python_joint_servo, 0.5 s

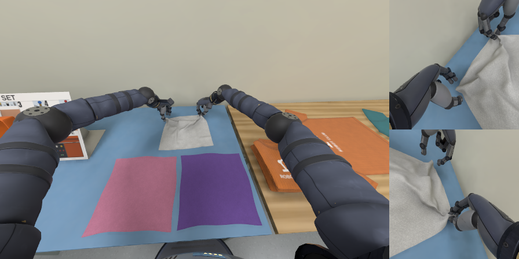R joints 78 13 -85 37 102 -45 -37, 751 -83 25, 9 2 -100, 64 76 7, 0, tips 17 45 122, 25 54 125, 7 56 124, -11 43 56, -22 42 51. L joints 89 25 -105 64 77 -42 31, 721 131 43, 0 0 -100, -95 30 0, 40, tips 15 -19 125, 24 -74 125, 6 -75 125, -10 -40 66, -21 -39 60. Torso joints 619. Base. Head -3 46. Camera 131 -4 532, 70 -4 -72, -5 -100 0
right.servo_j([1.369, 0.231, -1.479, 0.644, 1.772, -0.794, -0.637])
right.gripper.move(0.000)
right.move_thumb(0.017, 0.045, 0.122)
right.move_index(0.025, 0.054, 0.125)
right.move_middle(0.007, 0.056, 0.124)
right.move_ring(-0.011, 0.043, 0.056)
right.move_little(-0.022, 0.042, 0.051)
left.servo_j([1.557, 0.440, -1.828, 1.120, 1.351, -0.741, 0.541])
left.gripper.move(0.040)
left.move_thumb(0.015, -0.019, 0.125)
left.move_index(0.024, -0.074, 0.125)
left.move_middle(0.006, -0.075, 0.125)
left.move_ring(-0.010, -0.040, 0.066)
left.move_little(-0.021, -0.039, 0.060)
torso.move(0.619)
base.move(0.000, 0.000, 0.000)
head.move(-0.051, 0.800)

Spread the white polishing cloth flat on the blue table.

right.servo_j([1.368, 0.231, -1.478, 0.644, 1.773, -0.795, -0.639])
right.move_thumb(0.021, 0.081, 0.099)
right.move_index(0.019, 0.034, 0.115)
right.move_middle(0.004, 0.036, 0.113)
right.move_ring(-0.011, 0.042, 0.056)
left.servo_j([1.534, 0.421, -1.864, 1.095, 1.326, -0.701, 0.589])
left.move_thumb(0.016, -0.020, 0.125)
left.move_index(0.023, -0.074, 0.125)
left.move_middle(0.006, -0.074, 0.125)
left.move_ring(-0.010, -0.041, 0.065)
